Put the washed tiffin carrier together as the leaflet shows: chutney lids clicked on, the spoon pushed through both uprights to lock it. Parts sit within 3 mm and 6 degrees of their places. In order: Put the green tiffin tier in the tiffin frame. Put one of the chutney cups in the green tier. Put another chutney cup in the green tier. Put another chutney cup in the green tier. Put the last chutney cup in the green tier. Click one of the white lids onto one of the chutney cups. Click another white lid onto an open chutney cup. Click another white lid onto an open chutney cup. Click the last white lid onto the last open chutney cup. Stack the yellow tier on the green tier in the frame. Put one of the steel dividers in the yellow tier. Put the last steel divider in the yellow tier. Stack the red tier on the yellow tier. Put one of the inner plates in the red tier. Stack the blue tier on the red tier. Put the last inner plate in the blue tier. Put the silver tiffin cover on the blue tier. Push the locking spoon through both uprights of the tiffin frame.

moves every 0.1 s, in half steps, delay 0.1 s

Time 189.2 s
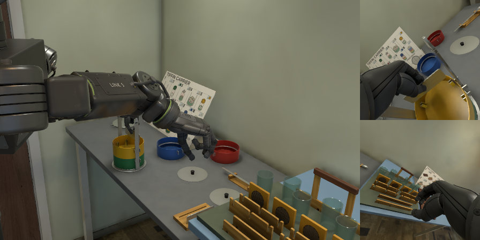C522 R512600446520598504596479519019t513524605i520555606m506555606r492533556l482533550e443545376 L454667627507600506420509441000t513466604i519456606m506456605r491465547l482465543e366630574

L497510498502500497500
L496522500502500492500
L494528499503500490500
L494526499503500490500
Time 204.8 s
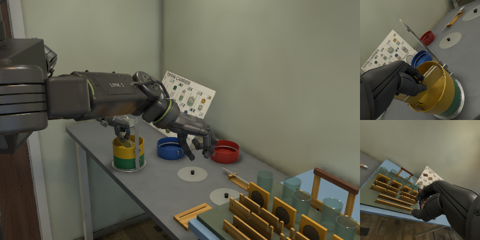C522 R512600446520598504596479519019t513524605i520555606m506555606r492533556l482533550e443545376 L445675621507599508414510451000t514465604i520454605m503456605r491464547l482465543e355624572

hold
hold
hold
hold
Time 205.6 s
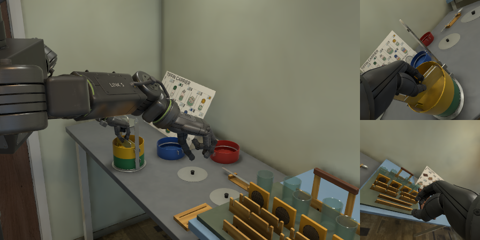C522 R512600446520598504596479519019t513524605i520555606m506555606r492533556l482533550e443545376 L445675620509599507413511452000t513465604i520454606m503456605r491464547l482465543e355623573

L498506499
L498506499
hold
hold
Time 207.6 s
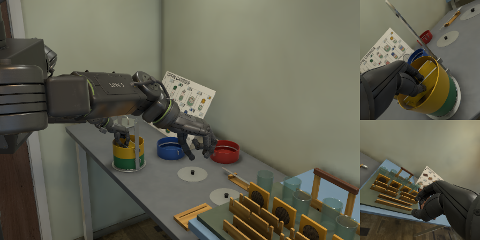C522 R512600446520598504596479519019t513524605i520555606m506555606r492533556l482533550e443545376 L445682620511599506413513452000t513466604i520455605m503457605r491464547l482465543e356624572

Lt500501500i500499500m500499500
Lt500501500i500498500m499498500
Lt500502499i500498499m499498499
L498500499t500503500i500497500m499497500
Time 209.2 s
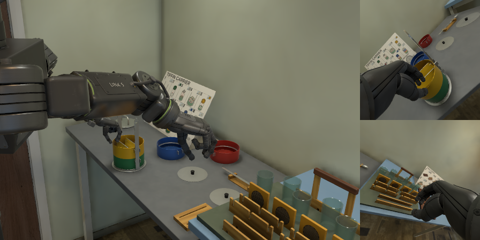C522 R512600446520598504596479519019t513524605i520555606m506555606r492533556l482533550e443545376 L434672610511599507414513451014t513474604i520447605m505447605r491466554l482466549e345620565

L562516420502464497500r500501501l500501501e559584410
L600518431504460498500e591588439
L618518444504458498500e609578468
L626516458504458498500e622568492
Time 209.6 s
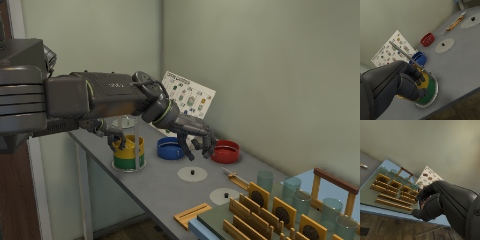C522 R512600445520598504596479519019t513524605i520555606m506555606r492533556l482533550e443545376 L445674597511599510426515435014t513474604i520447605m505447605r491466555l482467550e351631549

L630516476505458496500e632556516
L631514493506460497500e640542537
L631514509506460497500e648530535
L629512521506462497500e657522517
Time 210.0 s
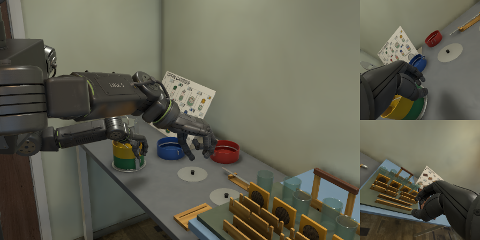C522 R512600446520598504596479519019t513524605i520555606m506555606r492533556l482533550e443545376 L468678593509598515445518419014t513474604i520447605m505447605r491467555l482467550e373642550

L614510522504466498500e645512496
L590508520504474498500
L558504511501484498500
L525502505501492498500
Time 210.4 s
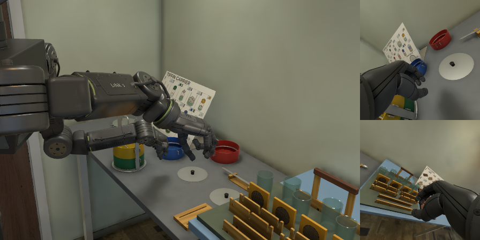C522 R513600446520598504596479519019t513524605i520555606m506555606r492533556l482533550e443545376 L488680597506598520462521410014t513474604i520447605m505447605r491467555l482467550e399645552

hold
L497500501
hold
hold
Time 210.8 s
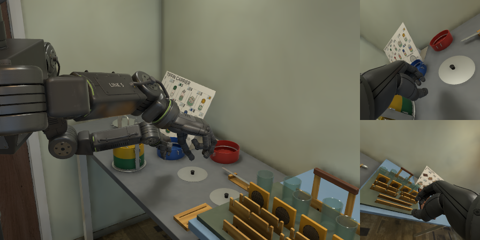C522 R512600446520598504596479519019t513524605i520555606m506555606r492533556l482533550e443545376 L489680597507598520464521409014t513474604i520447605m505447605r491467555l482467550e403644551

hold
hold
L497500501
hold
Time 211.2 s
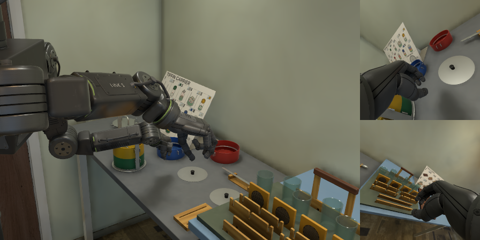C522 R512600446520598504596479519019t513524605i520555606m506555606r492533556l482533550e443545376 L490680597507598520464521409014t513474604i520447605m505447605r491467555l482467550e403644551

L497502501
hold
hold
hold
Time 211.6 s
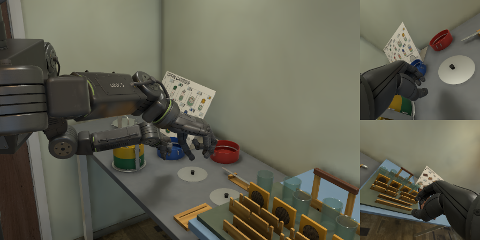C522 R512600446520598504596479519019t513524605i520555606m506555606r492533556l482533550e443545376 L490680597507598520464521409014t513474604i520447605m505447605r491467555l482467550e403644551

hold
Lt499504501i500495501m501498500r500500501
Lt499515502i500483503m500488502r500502510l501501503
Lt499527501i499471501m500475502r499489534l501499522
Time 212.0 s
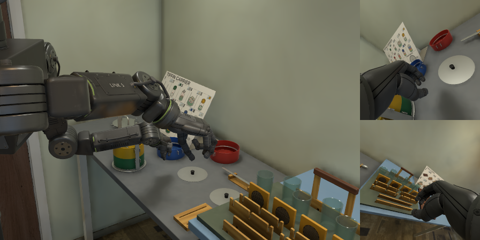C522 R512600446520598504596479519019t513524605i520555606m506555606r492533556l482533550e443545376 L490680597507598520464521409018t513476605i520445606m505446605r491467556l482467550e403644551

Lt500531499i498471498m498471501r498464545l498480539
Lt501524497i497480496r498444535l494450533
Lm499485497r499458515l493447515
Lr500477501l497466499
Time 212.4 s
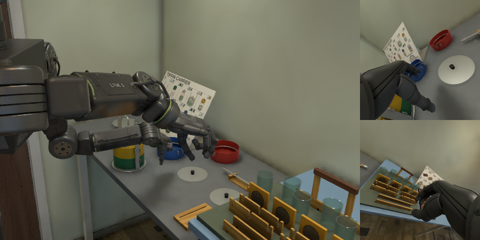C522 R512600446520598504596479519019t513524605i520555606m506555606r492533556l482533550e443545376 L490680597507598520464521409080t513507604i518413605m504417607r489427604l478438592e403644551

Lr500490498l500487496
Ll500495497
B506504500
Ll500497499 B517512501
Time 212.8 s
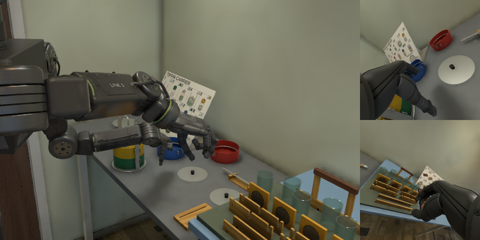C522 R512600446520598504596479519019t513524605i520555606m506555606r492533556l482533550e443545376 L490680597507598520464521409081t513510603i517412604m504411605r489411602l477414587e403644551

B529521502
Ll500499500 B538527503
B545532504
B549535505
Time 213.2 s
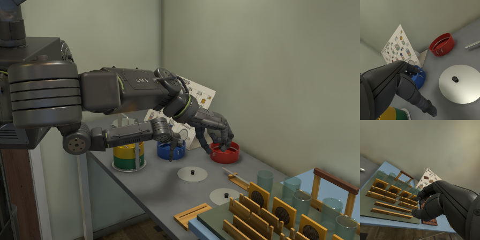C522 R525600456520598504596479520019t513524605i520555606m506555606r492533556l482533550e454545384 L502680607507598520465521409081t513511603i517412604m504411605r489410602l476412585e414644559

L498498499 B550536505
B547533504
B540529504
B531522503
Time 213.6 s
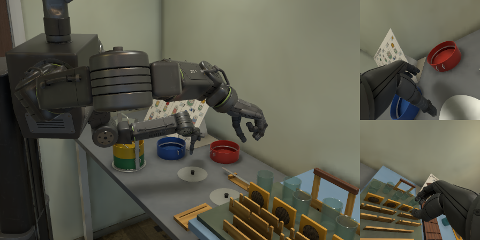C522 R547601473520598504596480521019t513524605i520555606m506555606r492533556l482533550e476545399 L522681624506598520466521408081t513511603i517412604m504411605r489410602l476412586e433644574

B521515502
hold
hold
hold
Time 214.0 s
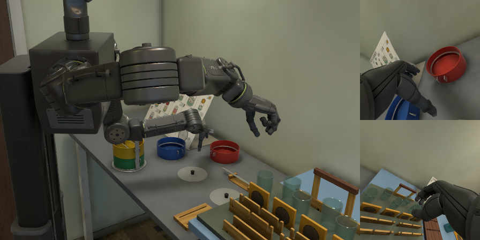C522 R555601479520598504595480522019t513524605i520555606m506555606r492533556l482533550e486545406 L528681630506598520467521408081t513511603i517412604m504411605r489410602l476412586e442644581

hold
hold
hold
hold
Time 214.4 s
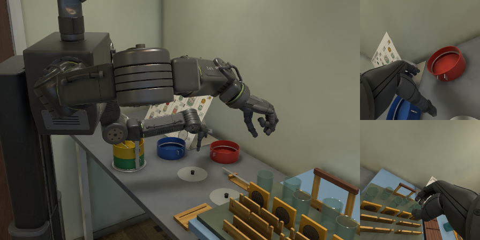C522 R554600478520598504595479522019t513524605i520555606m506555606r492533556l482533550e486545406 L527680629506598520467521408081t513511603i517412604m504411605r489410602l476412586e442644581

hold
hold
hold
hold
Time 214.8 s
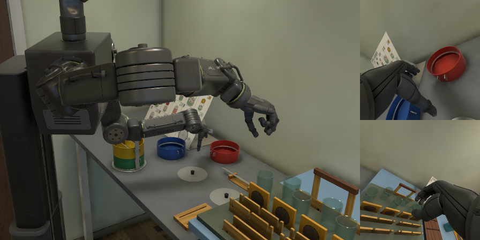C522 R554600478520598504595479522019t513524605i520555606m506555606r492533556l482533550e486545406 L527680629506598520467521408081t513511603i517412604m504411605r489410602l476412586e442644581

hold
L527496497500492500500t500497501i500503501m500504501r500503500l500502501
L555492493501482498500t500492501i500508501m500509500r500509500l500506503
L590488488504472498500t500489501i500512501m500513500r500512500l500508504
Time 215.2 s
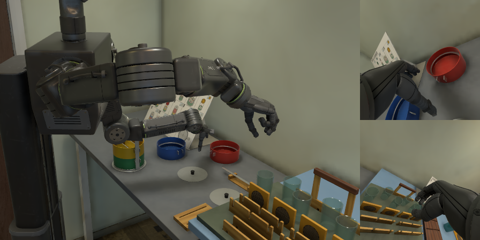C522 R554600478520598504595479522019t513524605i520555606m506555606r492533556l482533550e486545406 L530680629506598520469521407081t513509604i517413605m504413605r489412602l476413586e443644580

L608486484504466498500t500488501m500512500r500512500
L613490485504466498500t499488500m500512500r500512500l501505503
L603500486504468498500t499489500i500506499m500512500r500512500l501509502
L571520490504478498500t500490500i500509500m500512500r500512500l500511502
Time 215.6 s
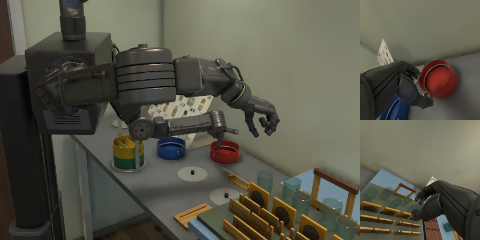C522 R554600478520598504595479522019t513524605i520555606m506555606r492533556l482533550e486545406 L548679627502597523488523403056t513495605i517425606m504428605r489428602l477421590e466639576

L539534493t500489500i500510500m500510500r500510500l500512501
L514530496t500491500i500510500m500505500r500505500l500508499
L503516499t500500499i500500499m500501500r500503500l500506499
Lt501493498i500505499m500504499r500502500
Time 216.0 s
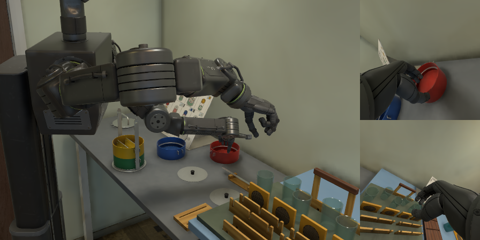C522 R554600478520598504595479522019t513524605i520555606m506555606r492533556l482533550e486545406 L556684626501597525496525403033t512483605i517436606m504439605r489438602l477435592e480630576

Lt500498500m500502500
Lt501492499i500506500l500501500
Lt500501501i500501501
Lt500497500i500501500m500501500
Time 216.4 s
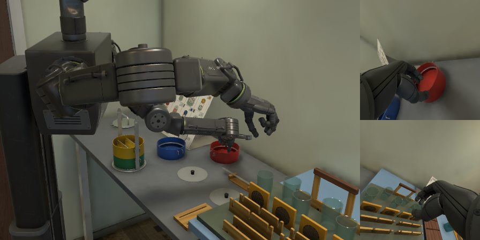C522 R554600478520598504595479522019t513524605i520555606m506555606r492533556l482533550e486545406 L556684626501597524495524403026t513479604i517440605m504441605r489440602l477438592e481630576

L496496500t499502501m499500500
L495496501
Lt500502500m500499500
hold
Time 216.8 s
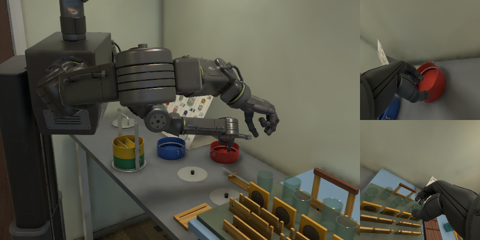C522 R554600478520598504595479522019t513524605i520555606m506555606r492533556l482533550e486545406 L555684626501597524495524403027t512480605i517441605m503441605r489440602l477438592e480630576

hold
hold
hold
L498522499
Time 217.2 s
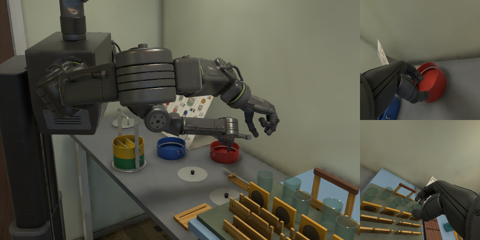C522 R554600478520598504595479522019t513524605i520555606m506555606r492533556l482533550e486545406 L555684626501597524495524403028t513481604i517441605m504440605r489440602l477438592e480630576

L499546502
L499556502
L497548501
L498530499
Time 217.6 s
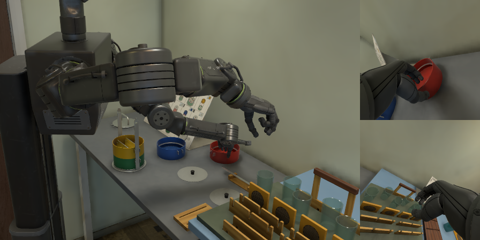C522 R554600478520598504595479522019t513524605i520555606m506555606r492533556l482533550e486545406 L556692626501597525495525403028t513481604i517441605m504440605r489440602l477438592e483628577

L497512501498500499500
hold
hold
hold
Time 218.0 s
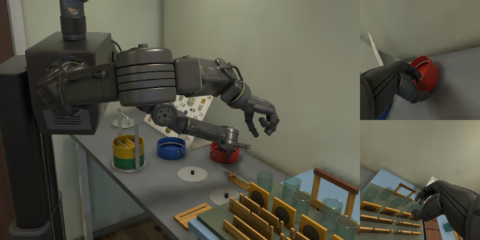C522 R554600478520598504595479522019t513524605i520555606m506555606r492533556l482533550e486545406 L556695626501597524496524403028t513481604i517441605m504440605r489440602l477438592e486625577

hold
Lt500495500i500504500m500505500r500505500l500505500
hold
Lm500505500r500505500l500505500
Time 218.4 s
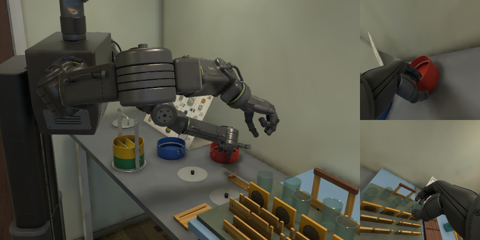C522 R554600478520598504595479522019t513524605i520555606m506555606r492533556l482533550e486545406 L556695626501597524495524403024t513479604i517442605m504442605r489442602l477440592e486625577

Lt500496500i500504500m500505500r500505500l500505500
Lt500497500m500505500r500505500l500505500
Lt500497500i500504500m500505500r500505500l500505500
Lt500496500i500504500m500505500r500505500l500505500
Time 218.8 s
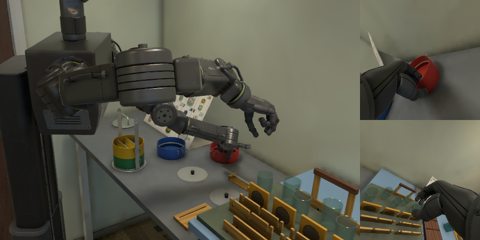C522 R554600478520598504595479522019t513524605i520555606m506555606r492533556l482533550e486545406 L556695626501597524495524403014t513474604i517447605m504449605r489449602l477446592e486625577

Lt500496500i500504500m500505500r500505500l500499500
Lt500496500i500504500m500505500r500505500l500498500
Lt500496500i500504500m500505500r500505500
Lt500496500i500504500m500505500r500504500
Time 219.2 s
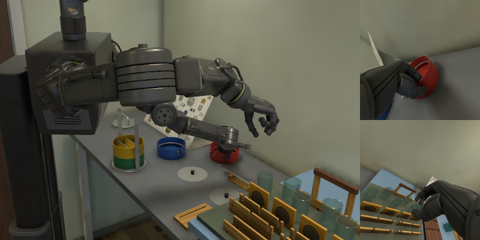C522 R554600478520598504595479522019t513524605i520555606m506555606r492533556l482533550e486545406 L556695626501597524495524403004t513470604i517451605m504455605r489454602l477447592e486625577

Lt500496500i500504500m500503500
L494482499t499500500i500505500r500501499
L487456499t500493498i500502499m500502499r501502499l500501500
L478436499500508500500t502479491i500509496m500506497r501504498
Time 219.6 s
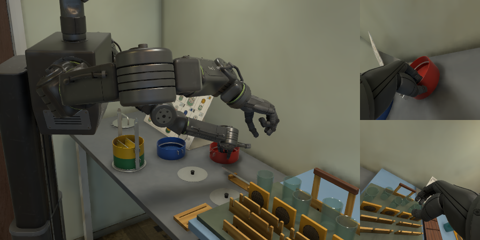C522 R554600478520598504595479522019t513524605i520555606m506555606r492533556l482533550e486545406 L556693626501597524495524403000t513469605i517456606m504458606r489456603l476446592e486626577

L466434499500522500500t505467481i499515491m500509494r501505498l501502500
L454434499500534500500t505465479i499518490m501510494r501506497l501502500
L445430498501540498500i498520489m502510494l501502499
L441426498503544499500t503468480m503510494l500502499e393544521
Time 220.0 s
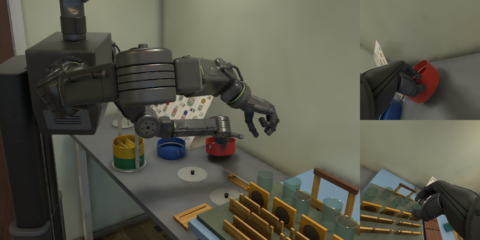C522 R554600478520598504595479522019t513524605i520555606m506555606r492533556l482533550e486545406 L550682626505597523482523404000t514464603i517455605m502459605r490458602l477448592e471636576

L438424499503544499500i499521489r500503499e397532530
L438424499503546499500
L440422500501546498500
L440422500501546498500
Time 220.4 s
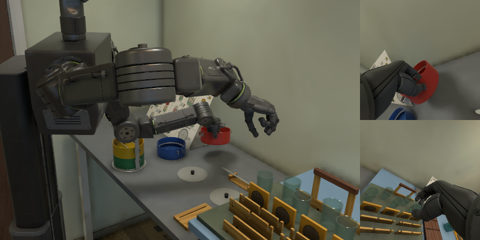C522 R554600478520598504595479522019t513524605i520555606m506555606r492533556l482533550e486545406 L540669625512597521458524413000t515464603i517454605m502459605r489459602l477450591e453643580

L440422500501544498500
L439422497501544498500
L438422499501544498500t502469481m502510494r501504499
L440422500501546498500e420470570
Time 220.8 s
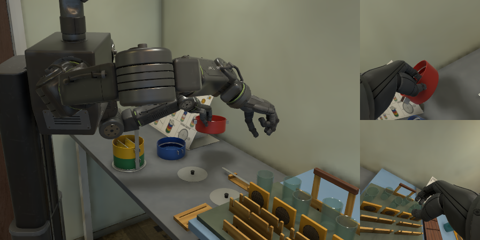C522 R554600478520598504595479522019t513524605i520555606m506555606r492533556l482533550e486545406 L530656625518597518436525427000t515464603i517454605m502459605r489459602l477450591e437643588

L440424500503546499500e424462572
L440422500500546500500e427456571
L440422500500544500500e430450566
L441422498501544498500
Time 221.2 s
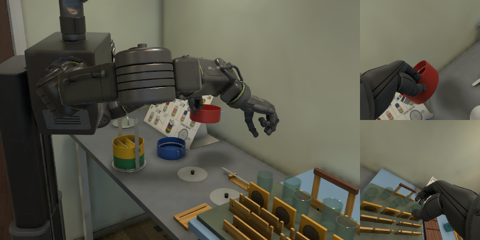C522 R554600478520598504595479522019t513524605i520555606m506555606r492533556l482533550e486545406 L520642625522597513419526447000t515464603i517454605m503459605r490459602l477450591e423637600

L441422498501544498500
L441424498501544498500
L441424498501544498500t501469481r501504498e436430551
L450432499501538498500e441430547
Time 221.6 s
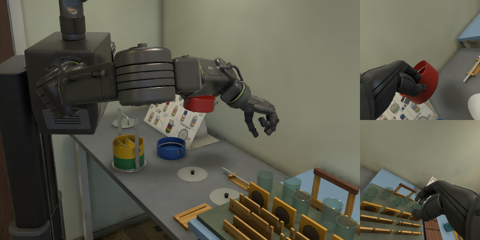C522 R554600478520598504595479522019t513524605i520555606m506555606r492533556l482533550e486545406 L510629624526596507408527471000t515464603i517454605m503459605r490459602l477450591e411628609

L462446499500530500500
L475464499498520499500
hold
hold
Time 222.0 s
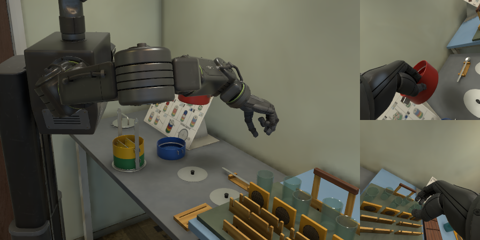C522 R554600478520598504595479522019t513524605i520555606m506555606r492533556l482533550e486545406 L504621624527596502405527487000t514464603i517454605m503459605r490459602l477450591e403618615

hold
Lt500470481i499522488
hold
B497498504
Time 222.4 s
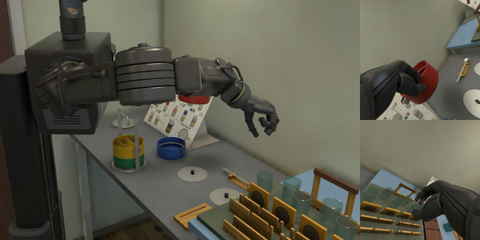C522 R554600478520598504595479522019t513524605i520555606m506555606r492533556l482533550e486545406 L504621624527596502404527487000t514464603i517454605m503460605r490459602l477450591e403618615

B487493514
L495496497 B473485529
B461478542
B454473550
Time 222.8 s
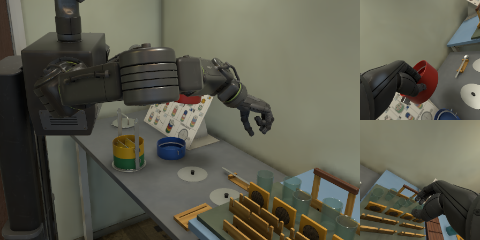C522 R550601483519598505594480527019t513524605i520555606m506555606r492533556l482533550e485545406 L491622626526597503405526482000t514464603i517454605m503459605r490459602l477450591e392618611

B452471553
B454473550
Lt499470482i499522488 B462478541
B474485528
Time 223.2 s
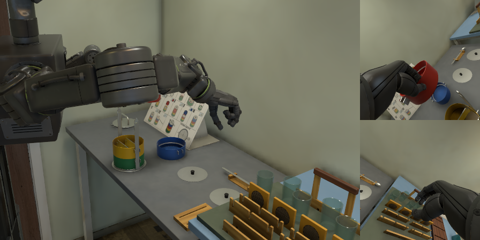C522 R531600488519598509589479541019t513524605i520555606m506555606r492533556l482533550e481545405 L451620621526596507409527468000t514464603i517454605m503460605r490459602l477450591e359618594

B488493514
hold
hold
hold
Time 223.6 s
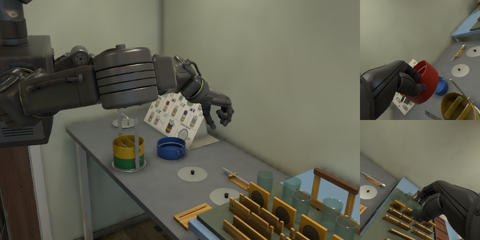C522 R528600490519598509587479544019t513524605i520555606m506555606r492533556l482533550e480545405 L444620620526596508410527465000t514464603i517454605m503460605r490459602l477450591e348618587

hold
hold
L492494493503500499500
hold
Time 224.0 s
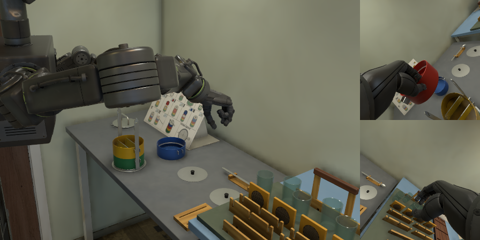C522 R528600491519598509587479544019t513524605i520555606m506555606r492533556l482533550e480545404 L444621620526596508410527465000t514464603i517455605m503460605r490459602l477450591e348618587

hold
L498472499501504498500
L492442498502510497500e493466528
L487408495502516497500e487440546
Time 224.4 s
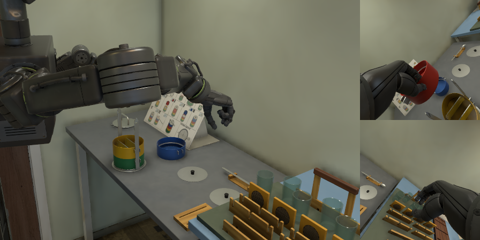C522 R528600491518598509587479544019t513524605i520555606m506555606r492533556l482533550e480545405 L444618620526596509410527466000t514464603i517455605m503460605r490459602l477450591e348617588

L485390494505520496500e485422554
L485378494505524496500e494424554
L481382493505526496500e491430543
L457418487504528493500e484470504
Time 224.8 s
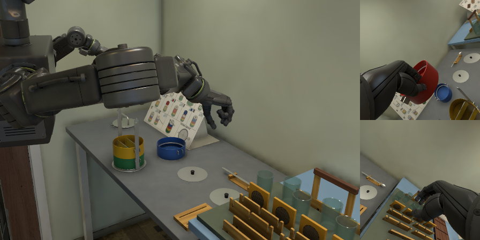C522 R528600491519598509587479544019t513524605i520555606m506555606r492533556l482533550e480545404 L441600619529596507407530478000t514464604i517455605m503460605r490459602l477450591e346606596

L432466477504530493500e459498463
L417524475504528493500e443526423
L419566476503526495500t498470483e447540404
L439598481503524495500e464554403
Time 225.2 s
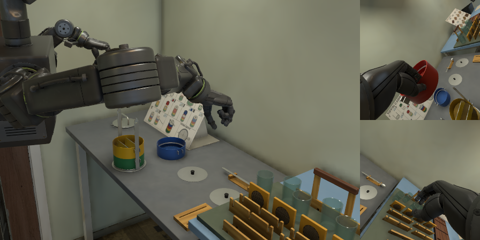C522 R528600491518598509587479544019t513524605i520555606m506555606r492533556l482533550e480545404 L431595616533594504406533495000t514464604i517455605m503460605r490459602l477450591e340603592

L461614487505526496500e482552416
L479622492505524496500
L484622495505524496500
L487620495502522497500
